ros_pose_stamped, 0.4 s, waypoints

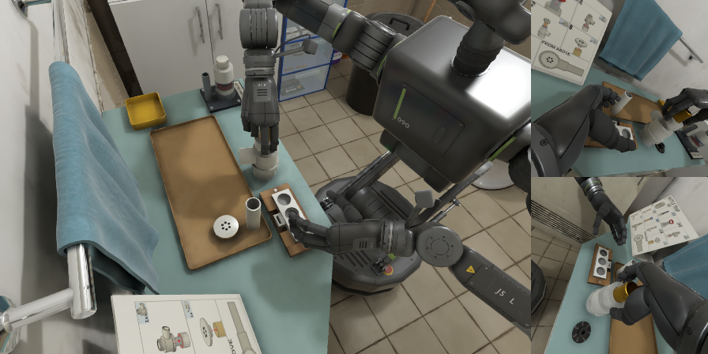R 441 -176 899, -1 -1 -100, 51 86 -1, 45, tips 11 17 124, 24 77 125, 6 78 125, -10 43 56, -22 42 51. L 456 13 875, 0 -94 -34, -100 0 0, 85, tips 15 3 124, 21 -96 126, 4 -97 126, -13 -97 122, -28 -97 106. Base. Camera 714 182 1392, -35 -45 -82, -82 57 4
right_pose: {position: {x: 0.4407, y: -0.1763, z: 0.8988}, orientation: {x: -0.263, y: -0.965, z: 0.004, w: 0.005}}
right_gripper: {position: 0.0453}
right_thumb: {thumb_x: 0.0105, thumb_y: 0.0168, thumb_z: 0.1239}
right_index: {index_x: 0.0242, index_y: 0.0765, index_z: 0.1254}
right_middle: {middle_x: 0.0055, middle_y: 0.0775, middle_z: 0.1252}
right_ring: {ring_x: -0.0101, ring_y: 0.0433, ring_z: 0.0558}
right_little: {little_x: -0.0221, little_y: 0.0422, little_z: 0.0508}
left_pose: {position: {x: 0.4560, y: 0.0129, z: 0.8750}, orientation: {x: 0.579, y: -0.579, z: 0.407, w: 0.404}}
left_gripper: {position: 0.0853}
left_thumb: {thumb_x: 0.0152, thumb_y: 0.0034, thumb_z: 0.1243}
left_index: {index_x: 0.0214, index_y: -0.0964, index_z: 0.1256}
left_middle: {middle_x: 0.0039, middle_y: -0.0974, middle_z: 0.1257}
left_ring: {ring_x: -0.0125, ring_y: -0.0975, ring_z: 0.1218}
left_little: {little_x: -0.0277, little_y: -0.0974, little_z: 0.1060}
base: {forward: 0.0000, left: 0.0000, turn_left: 0.000}

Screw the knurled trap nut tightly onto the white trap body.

right_pose: {position: {x: 0.4418, y: -0.1774, z: 0.8984}, orientation: {x: 0.119, y: -0.993, z: 0.002, w: 0.005}}
right_gripper: {position: 0.0305}
right_thumb: {thumb_x: 0.0163, thumb_y: 0.0575, thumb_z: 0.1101}
right_index: {index_x: 0.0217, index_y: 0.0562, index_z: 0.1208}
right_middle: {middle_x: 0.0054, middle_y: 0.0567, middle_z: 0.1187}
right_ring: {ring_x: -0.0102, ring_y: 0.0435, ring_z: 0.0557}
right_little: {little_x: -0.0217, little_y: 0.0422, little_z: 0.0508}
left_pose: {position: {x: 0.4560, y: 0.0126, z: 0.8746}, orientation: {x: 0.579, y: -0.579, z: 0.407, w: 0.404}}
left_thumb: {thumb_x: 0.0155, thumb_y: 0.0041, thumb_z: 0.1243}
left_index: {index_x: 0.0214, index_y: -0.0973, index_z: 0.1256}
left_middle: {middle_x: 0.0039, middle_y: -0.0972, middle_z: 0.1257}
left_ring: {ring_x: -0.0125, ring_y: -0.0972, ring_z: 0.1217}
left_little: {little_x: -0.0274, little_y: -0.0973, little_z: 0.1063}
base: {forward: 0.0001, left: 0.0000, turn_left: 0.000}
